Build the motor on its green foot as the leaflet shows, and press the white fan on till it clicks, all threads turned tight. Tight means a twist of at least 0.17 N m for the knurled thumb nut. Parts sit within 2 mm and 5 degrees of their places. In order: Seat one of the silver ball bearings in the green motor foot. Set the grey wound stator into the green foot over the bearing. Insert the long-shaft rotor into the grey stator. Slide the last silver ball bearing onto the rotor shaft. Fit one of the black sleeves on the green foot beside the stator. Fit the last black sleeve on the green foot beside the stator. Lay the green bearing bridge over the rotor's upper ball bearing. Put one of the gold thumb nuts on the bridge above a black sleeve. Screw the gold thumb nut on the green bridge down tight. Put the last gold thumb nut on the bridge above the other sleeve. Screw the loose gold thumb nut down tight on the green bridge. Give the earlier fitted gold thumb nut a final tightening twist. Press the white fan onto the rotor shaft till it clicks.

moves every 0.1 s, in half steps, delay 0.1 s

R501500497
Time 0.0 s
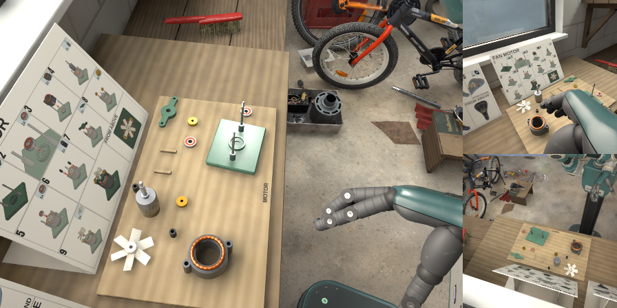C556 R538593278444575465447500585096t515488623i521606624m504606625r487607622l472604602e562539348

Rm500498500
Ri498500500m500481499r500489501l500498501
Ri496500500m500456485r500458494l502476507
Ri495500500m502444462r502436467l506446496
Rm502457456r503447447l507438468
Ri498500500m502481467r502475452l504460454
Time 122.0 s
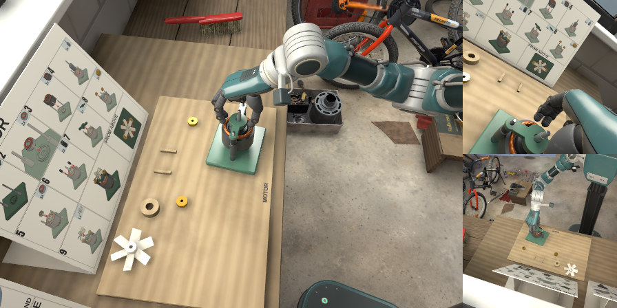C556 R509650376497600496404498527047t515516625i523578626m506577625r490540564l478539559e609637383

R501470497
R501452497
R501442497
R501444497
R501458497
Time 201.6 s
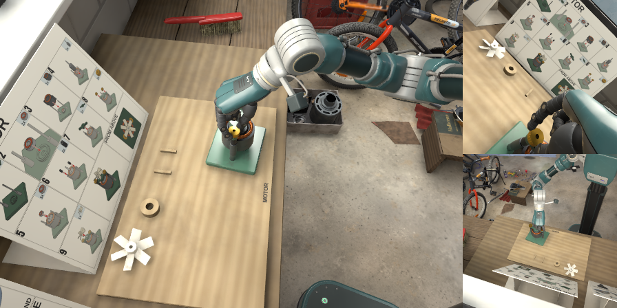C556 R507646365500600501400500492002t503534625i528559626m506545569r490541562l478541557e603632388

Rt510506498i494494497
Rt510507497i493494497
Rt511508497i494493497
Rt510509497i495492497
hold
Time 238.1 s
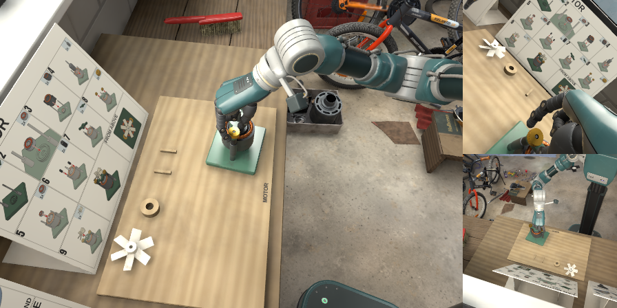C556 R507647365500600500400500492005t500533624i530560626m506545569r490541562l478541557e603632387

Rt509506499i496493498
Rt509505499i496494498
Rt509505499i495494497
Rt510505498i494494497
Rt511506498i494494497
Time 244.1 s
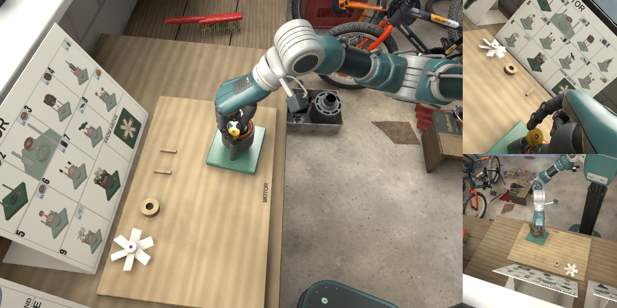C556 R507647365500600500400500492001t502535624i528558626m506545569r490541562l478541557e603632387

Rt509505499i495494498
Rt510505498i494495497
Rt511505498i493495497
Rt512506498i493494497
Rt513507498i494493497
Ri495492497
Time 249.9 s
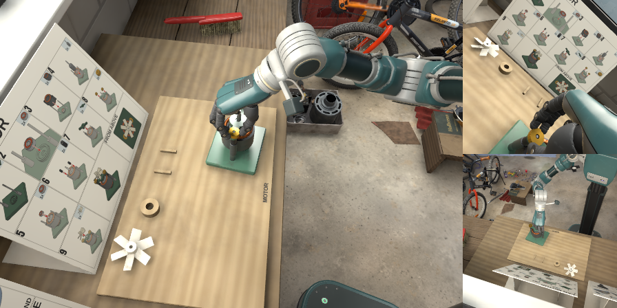C556 R507647365500600500400500502017t514531624i524561626m506564625r490540564l479539558e603633387

R501498497500516500500r500500497l501501497
R502498499502516499500i497485495
R503498501502514499500m500485493r500500497
R503498501500512500500r500500497l500500498
R503498501500510500500
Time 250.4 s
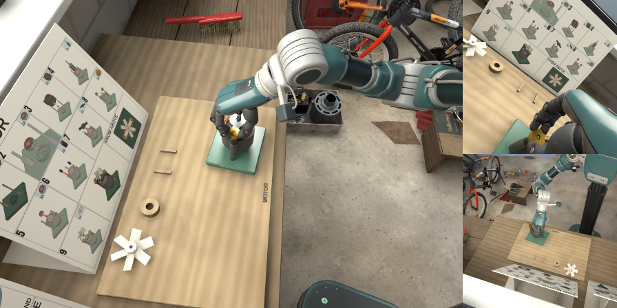C556 R507647365500600500401500515015t516532624i524560625m505564625r491540560l479540554e602635385

R503498501502510499500
R503498501502508499500m500484493r499501498l500501498
hold
R503498501500504500500
R503498501500504500500t503525490r500502499l500501499
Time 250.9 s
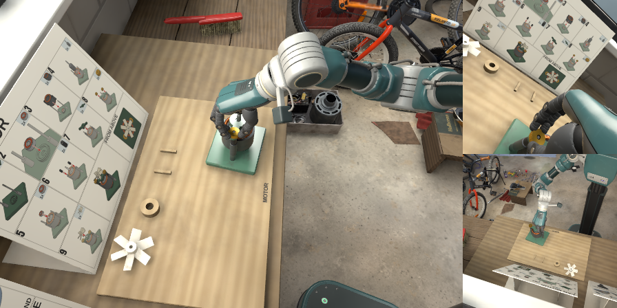C556 R507647365500600500402500521015t515532624i524559625m506564625r490540557l479541551e601636384

R503498503502504499500
R503498503502504499500
R503498503502504499500
R503498503500506500500
hold
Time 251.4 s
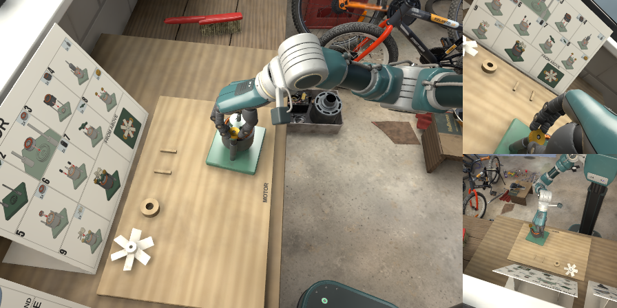C556 R507647365500600500403500524015t515532624i524559625m506564625r490542556l478542551e601636384

R503498501502504499500
R503498501502504499500
hold
R503498503500504500500
hold
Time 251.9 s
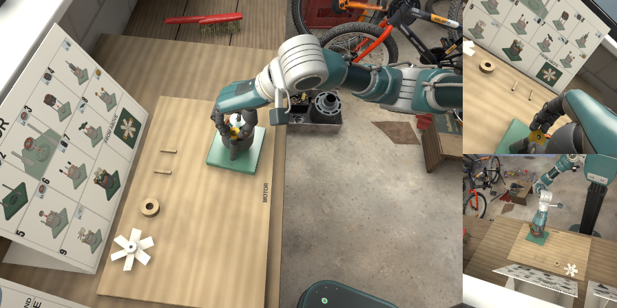C556 R507647364500600500403500526015t514532624i524559625m506565625r490542556l478542551e601637383

R503498503502506499500
hold
R503498503502504499500
R503498503500504500500
R503500503500508500500t505525490i497487495m499483492r500501499
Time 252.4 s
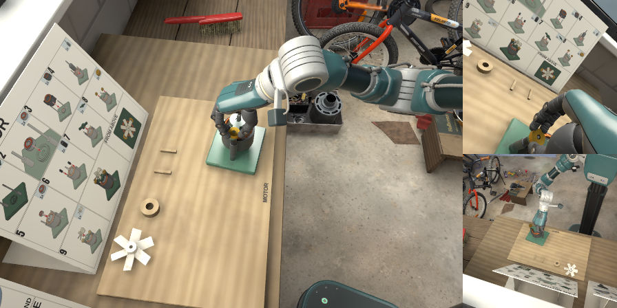C556 R507647365500600500404500529015t514532624i524559625m506565625r490542556l478542551e600637383

R503500503502510499500
R503498503502508499500
R503498503501506497500
hold
R503498503500504500500
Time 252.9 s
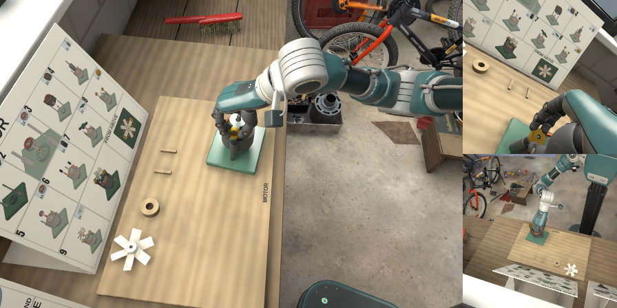C556 R507647364500600500406500534015t514532624i524560626m504564625r490543556l478542551e600637382

R503498503500504500500
R503498503502506499500
Rt507525490
R503498503502504499500
R503498503500504500500
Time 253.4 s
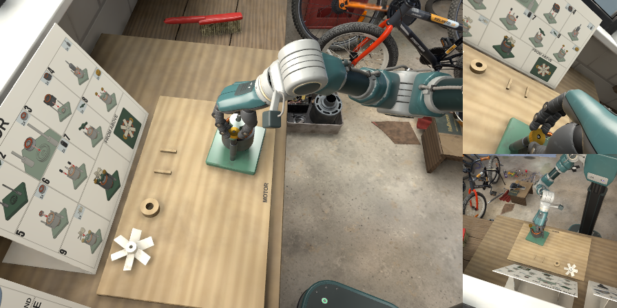C556 R507647365500600500407500536015t514532624i524560626m504564625r490543556l478542551e599638382

R503498503500506500500
hold
R503500503502504499500
R503498503502506499500
R503498503502510499500
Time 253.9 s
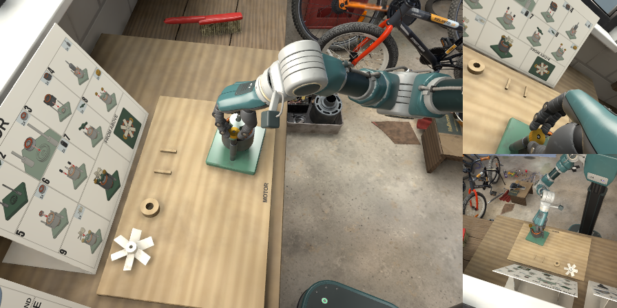C556 R507647365499600499408500539015t515532624i524560626m504564625r490543556l478542551e599638381

R501498497500500500500
hold
hold
hold
hold
R502498499502502499500
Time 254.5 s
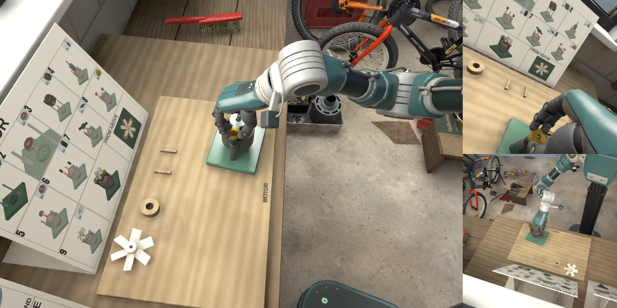C556 R507647364499600499408500539014t516532624i524560625m504564625r490543556l478542551e599638381

R502498499502510499500t504525490i497486494
R502498499502518499500
R502498499502522499500
R502498499502522499500
R502498499501520497500
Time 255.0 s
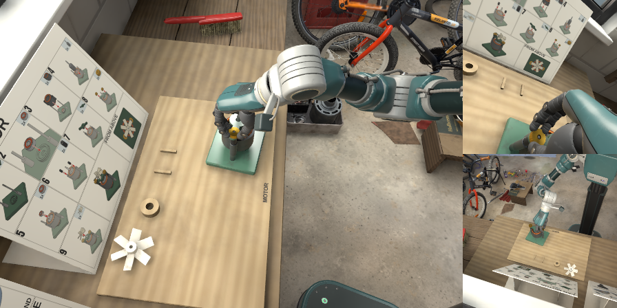C556 R507647364500600500412500548014t514532624i524559625m504564625r490543556l478542551e597639379

R503498501499518498500
Ri497488496m501481492
hold
hold
R505498502502510499500t500523491
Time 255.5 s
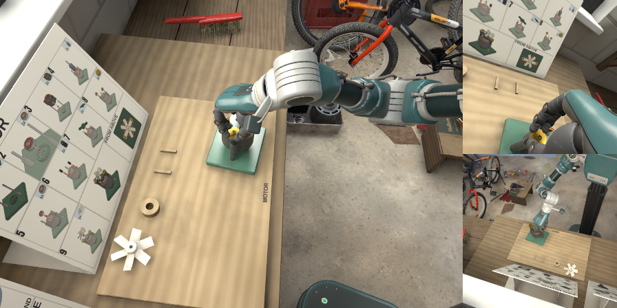C556 R507647364500600500418500557012t519534623i524557625m506565625r490543556l478542551e594640377

R504498500502518499500
R505498502502522499500
R507500501502522499500
R510498502501520497500t494518492m499479490
R510498502499516498500
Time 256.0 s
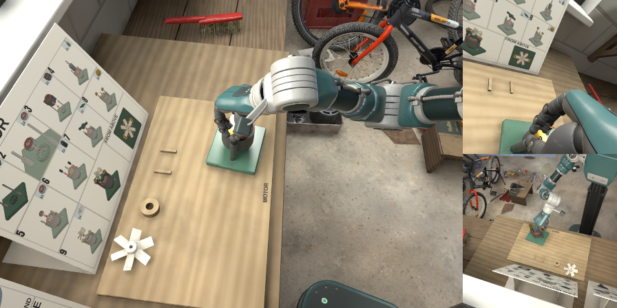C556 R506647364499600500426499567007t522538622i523555625m506565626r490543556l478542551e591641375

R510500502499510498500
Rt494517493i498492497
hold
Rt493517493m500478489
R504498498500500500500
hold
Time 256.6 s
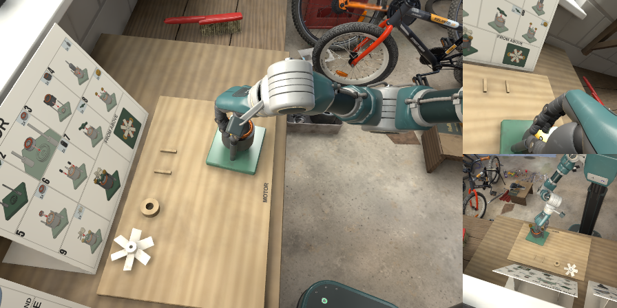C556 R506647364500600500431500572007t520538623i523554625m506565626r490543556l478542551e590642374

Rt493518492i499494497
hold
Rt494516494i499495498m499482492
Rt497507498i500498500m500492497
Rt500499500i500501500m500500501
Rt500499500m500501500
Rt499498500i499501500m500501500
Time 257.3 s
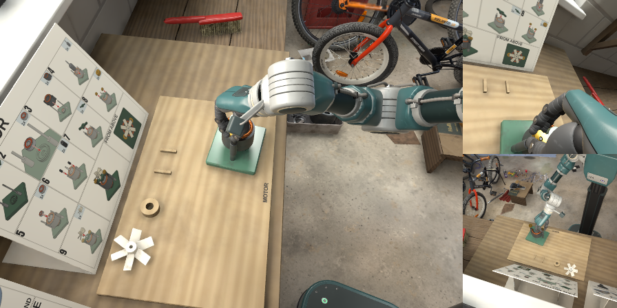C556 R506647364499600500431500572009t520536623i523555625m507566626r490543556l478542551e590642373

Rt499498500i499501500m500501499
Rt499495500i499504500m500503499r500500501
Rt497488501i500514500m500508499r500499502l500499501
Rt497489501i500516499m500508499r500498506l500498505
Rt497492501i500516499m500503500r500499504l500499504
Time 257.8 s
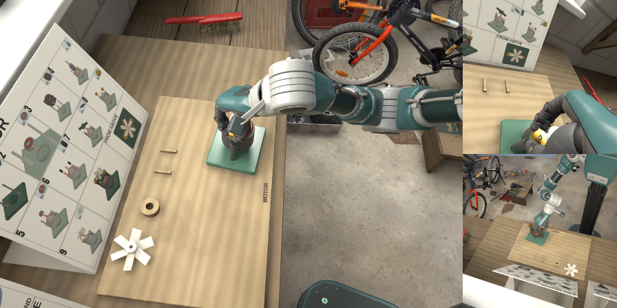C556 R507647364499600500431500572021t519531623i523562625m506571626r490543556l478541551e590642373

Rt498497500i500505500m500498500r500497505l501499506
Ri501499501m500496500r500498504
Rt499499500i501496501m500497500l501499504
Rr500500502l500500502
Rr500501502
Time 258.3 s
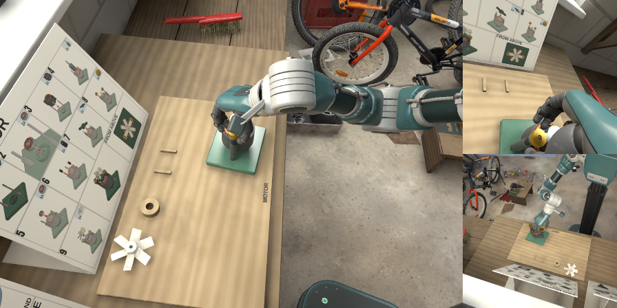C556 R507647364500600500431500572035t516523624i524573625m506572625r490539564l479539558e589642373

Ri500499500l500500501
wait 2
R504488500502502499500
R508474503
R507468501502492499500
R504470500500480500500
